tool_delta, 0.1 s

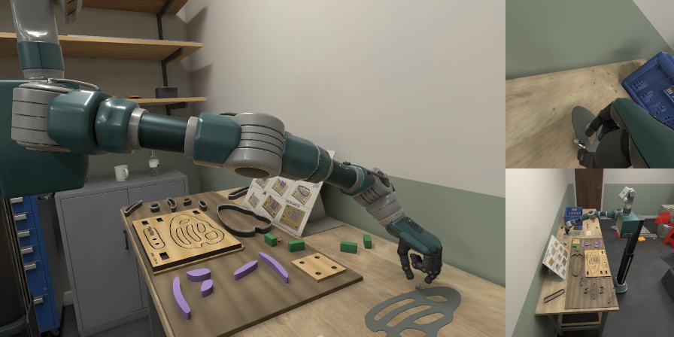R 350 382 628, 0 100 -1, 82 -1 -57, 10, tips 15 29 124, 15 64 125, 6 44 74, -10 40 66, -21 39 59. Base. Camera 416, -1 19 98, 100 5 0

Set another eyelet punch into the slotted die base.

R500500501500500500501t500500500i500500500m500500500r500500500l500500500 B500500500
